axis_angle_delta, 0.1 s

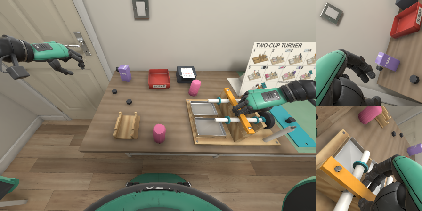R 379 -356 122, 23 1 -97, 0 100 1, 19, tips 15 29 124, 24 63 125, 6 63 126, -10 43 56, -22 42 51. L 520 349 242, 41 7 -91, -68 69 -25, 32, tips 15 -23 124, 23 -70 125, 6 -70 125, -10 -40 66, -22 -39 59. Base. Head 0 46. Camera 123 0 495, 62 0 -78, 0 -100 0

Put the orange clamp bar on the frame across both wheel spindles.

right position: 0.0 0.0 -0.1; rotation: -0.17 0.95 0.27 0.1; gripper: 2.1; thumb: 0.0 0.0 0.0; index: 0.0 0.3 0.0; middle: 0.0 0.3 0.0; ring: -0.1 0.0 0.1; little: 0.0 0.0 0.0
left position: 0.0 0.0 0.0; gripper: 3.2; thumb: 0.0 0.0 0.0; index: 0.0 0.0 0.0; middle: 0.0 0.1 0.0; ring: 0.0 0.0 0.0; little: 0.0 0.0 0.0
base: 0.0 0.0 0.0
